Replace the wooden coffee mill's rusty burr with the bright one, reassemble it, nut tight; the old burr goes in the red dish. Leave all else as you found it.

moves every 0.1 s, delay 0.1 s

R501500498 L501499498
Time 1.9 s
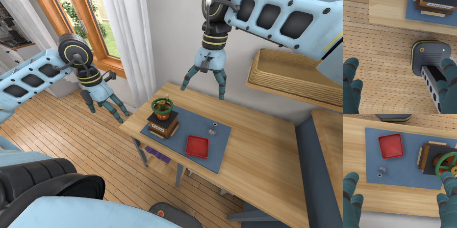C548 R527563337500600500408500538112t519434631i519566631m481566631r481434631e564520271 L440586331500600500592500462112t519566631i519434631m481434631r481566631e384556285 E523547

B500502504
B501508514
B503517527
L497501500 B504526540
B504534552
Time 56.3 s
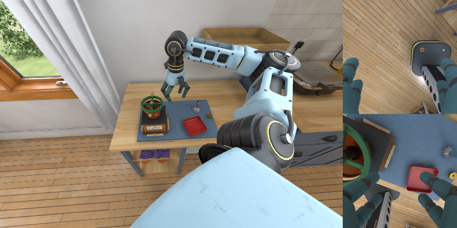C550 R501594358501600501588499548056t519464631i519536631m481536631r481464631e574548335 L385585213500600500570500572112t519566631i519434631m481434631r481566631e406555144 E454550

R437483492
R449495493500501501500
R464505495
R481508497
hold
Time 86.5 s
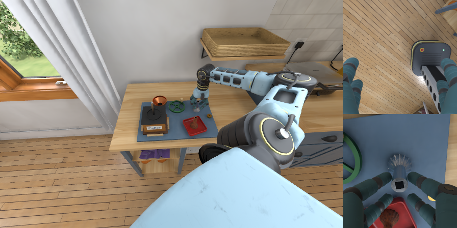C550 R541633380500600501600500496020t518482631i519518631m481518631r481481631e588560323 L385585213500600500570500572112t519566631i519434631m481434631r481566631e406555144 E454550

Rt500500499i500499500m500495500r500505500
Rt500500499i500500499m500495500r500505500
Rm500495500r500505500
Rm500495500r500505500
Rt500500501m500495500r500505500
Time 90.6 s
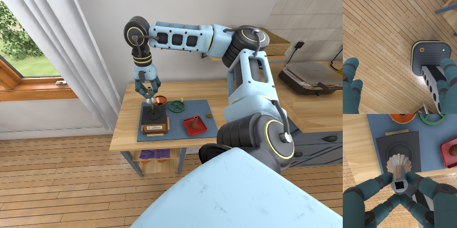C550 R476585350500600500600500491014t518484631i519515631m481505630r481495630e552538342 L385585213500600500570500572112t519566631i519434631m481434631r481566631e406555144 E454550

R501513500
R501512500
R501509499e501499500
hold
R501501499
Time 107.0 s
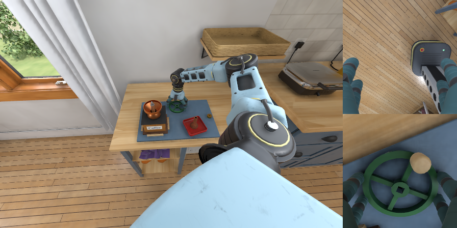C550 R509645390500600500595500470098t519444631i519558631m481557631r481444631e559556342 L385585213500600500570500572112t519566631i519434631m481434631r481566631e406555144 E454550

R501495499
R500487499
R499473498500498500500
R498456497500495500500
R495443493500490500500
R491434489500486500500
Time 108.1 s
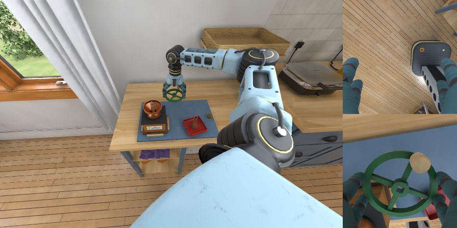C550 R503613383499600501600501495098t519444631i519557631m481557631r481444631e566550339 L385585213500600500570500572112t519566631i519434631m481434631r481566631e406555144 E454550

R467449462500476500500
R464454458499476500500
R461459455499477500500
R460470454499480500500
R460484454500482500500
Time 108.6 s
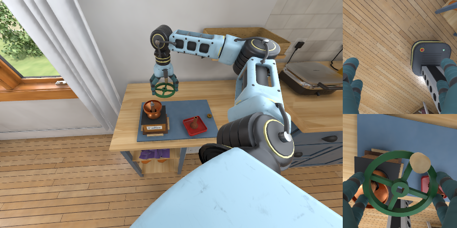C550 R489593369500600501596500528098t519444631i519557631m481557631r481444631e561543341 L385585213500600500570500572112t519566631i519434631m481434631r481566631e406555144 E454550

R466500461500486500500
R476515472500490500500
R487519484499494500500
R495515492
hold
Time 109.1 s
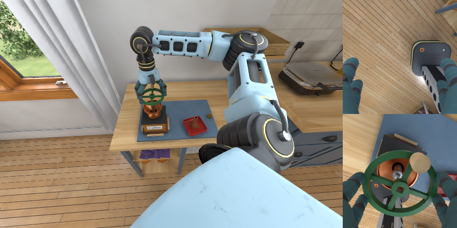C550 R477593355500600501589499545098t519444631i519557631m481557631r481444631e553541343 L385585213500600500570500572112t519566631i519434631m481434631r481566631e406555144 E454550

R500501498500499501500
R501499499
hold
R501500500
R501504500e498497500
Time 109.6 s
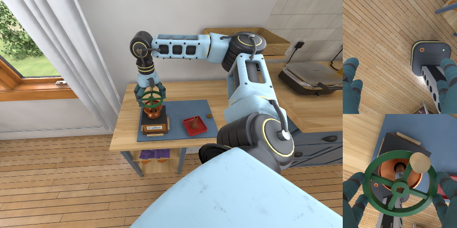C550 R476595354500600500589500546098t519444631i519557631m481557631r481444631e552541343 L385585213500600500570500572112t519566631i519434631m481434631r481566631e406555144 E454550

R501509500500501500500
R501511500
R501512500
R501512500
R501511500
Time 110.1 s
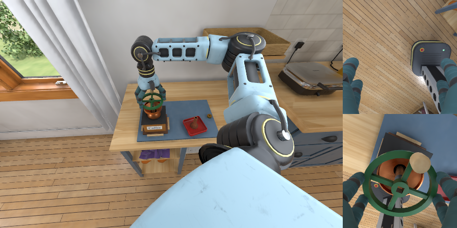C550 R476598355500600500589500546098t519444631i519557631m481557631r481444631e552541343 L385585213500600500570500572112t519566631i519434631m481434631r481566631e406555144 E454550

R500511499
R501510499
R501508499
hold
hold
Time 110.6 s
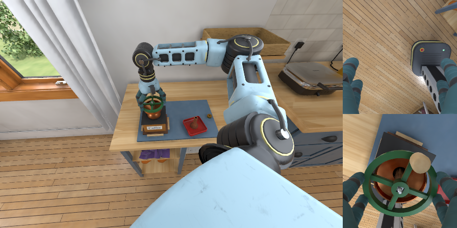C550 R476603355500600500589500546098t519444631i519557631m481557631r481444631e552543343 L385585213500600500570500572112t519566631i519434631m481434631r481566631e406555144 E454550

hold
R501500500500499500500t500506501i500490502m500490502r500511502
Rt499500500i500501500m500501500r500501500
Rt500498500i500502500m500502500r500498500
R501499499500500500500t500496500i500504500m500504500r500496500
R501494499t500492500i500506500m500507500r500491500
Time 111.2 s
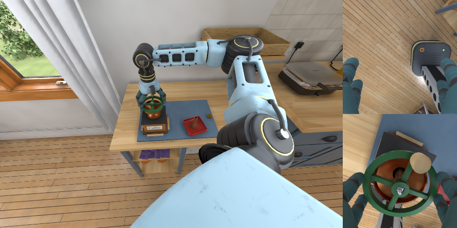C550 R476603355500600500589500546101t518442631i519560631m481559631r481442631e552543343 L385585213500600500570500572112t519566631i519434631m481434631r481566631e406555144 E454550

R501488499t500493500i500506500
R501479500i500504500r500495500
R501473499
R501478499
hold
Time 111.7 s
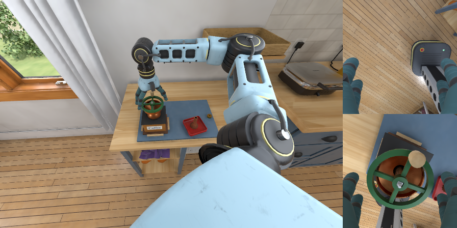C550 R476598355500600500589500546112t519434631i519566631m481566631r481434631e552542343 L385585213500600500570500572112t519566631i519434631m481434631r481566631e406555144 E454550

hold
hold
R501499500
hold
R505494500t500512500i500488500m500488500r500512500
R513486501500501500500
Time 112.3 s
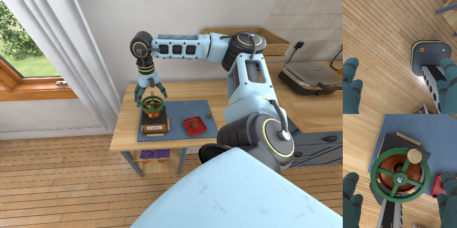C550 R476595355500600500589500546112t519434631i519566631m481566631r481434631e552541343 L385585213500600500570500572112t519566631i519434631m481434631r481566631e406555144 E454550

R528485504t500511500i500489500m500489500r500511500
R547491508500502500500t500510499i500490499m500490499r500510499
R561503510500503500500t500511500i500489500m500489500r500511500
R569514511500503500500t500511500i500489500m500489500r500511500
R571521511500503500500t500512500i500489500m500489500r500511500
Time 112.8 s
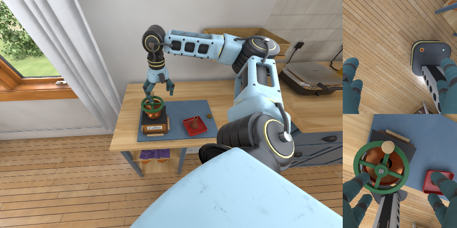C550 R489591357499600500590500544082t519452631i519550631m481550631r481450631e564544340 L385585213500600500570500572112t519566631i519434631m481434631r481566631e406555144 E454550

R571526511500503499500t500511500i500489500m500489500r500511500
R569530511500504499500t500512500i500489500m500489500r500511500
R568532511500504499500t500512500i500489500m500488500r500512500e542530462
R567534510500504499500t500512500i500488500m500488500r500512500e537529461
R566536510500504499500t500513500i500488500m500488500r500512500e533526460
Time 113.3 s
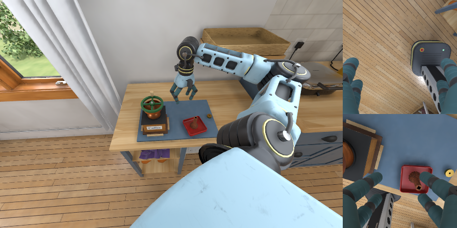C550 R516601362499600500592501540049t519470631i519534632m481534631r481466631e584556327 L385585213500600500570500572112t519566631i519434631m481434631r481566631e406555144 E454550

R566538510500504499500t500506500i500487500m500487500r500513500e527523461
R565540510t500506500i500494500m500494500r500506500e523520462
R563542510500503499500i500494500m500494500r500506500
R561545509501503499500t500504499i500496499m500496499r500504499
R554546508t500507498i500489497m500489497r500511497
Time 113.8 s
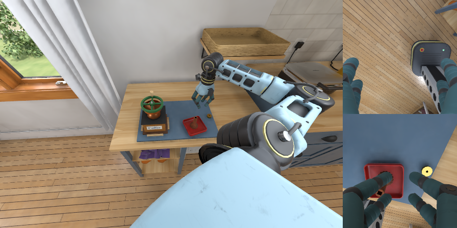C550 R542617366499600500594501535022t519482631i519521632m481520632r481480632e595565312 L384585213500600500570500572112t519566631i519434631m481434631r481566631e406555144 E454550

R544546506501502499500t500500499i500498500m500498500r500502500e507506483
R530537504t500498500
R517524502i500503501m500503501r500497501
hold
hold
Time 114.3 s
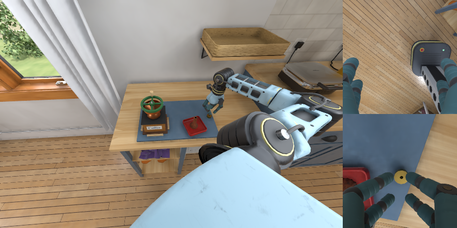C550 R558633369499600500594501533017t519484630i519516631m481516631r481484631e598567305 L384585213500600500570500572112t519566631i519434631m481434631r481566631e406555144 E454550

hold
hold
R500512499
R500524498500500499500
R500529498e497501506
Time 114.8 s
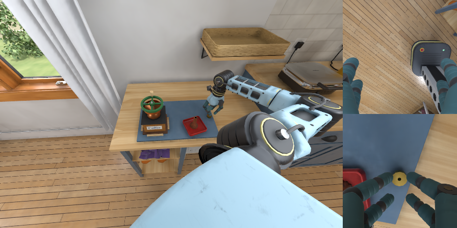C550 R558636369500600500594500533018t519483631i519517631m481517631r481483631e598567305 L384585213500600500570500572112t519566631i519434631m481434631r481566631e406555144 E454550

R500525498e497502505
R501516499
hold
hold
R500500499
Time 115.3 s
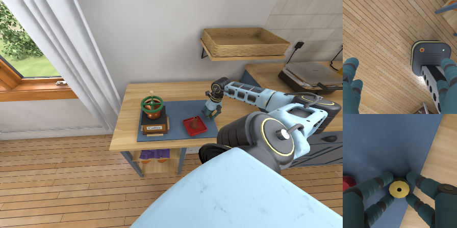C550 R559644369501600500594499533018t519483631i519517631m481517631r481483631e598568306 L384585213500600500570500572112t519566631i519434631m481434631r481566631e406555144 E454550

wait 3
Rt500504501i500495500m500495500r500505500
hold
Rt500504500i500495500m500495500r500505500
Rt500506500i500495500m500495500r500505500
Rt500506500i500495500m500495500r500505500
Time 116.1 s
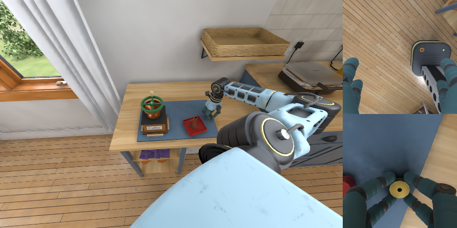C550 R558644369501600500594499533011t519486631i519514631m481513631r481487631e598568306 L384585213500600500570500572112t519566631i519434631m481434631r481566631e406555144 E454550

Rt500501500i500499500m500499500r500501500
Rt500502498i500494497m500494497r500506497
Rt500505497i500489495m500490495r500510495
R500498499t500508496i500487494m500487494r500513494
R500491499m500489495r500511495
